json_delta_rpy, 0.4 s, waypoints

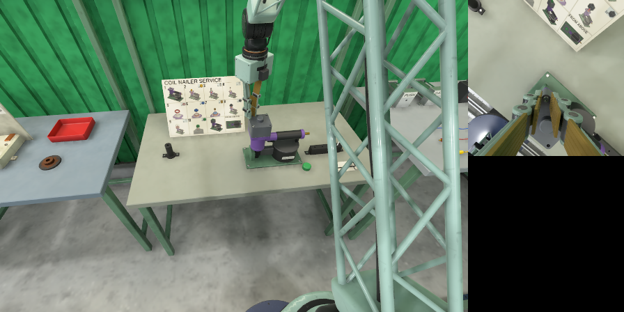R 816 27 260, 0 0 -100, 56 -83 0, 18. Camera 59 200 815, 67 -9 -73, -13 -99 0

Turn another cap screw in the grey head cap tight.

{"arm": {"position": {"x": 0.1, "y": 0.0, "z": 0.0}, "rotation": {"roll": 0.0, "pitch": 0.0, "yaw": 36.2}}}
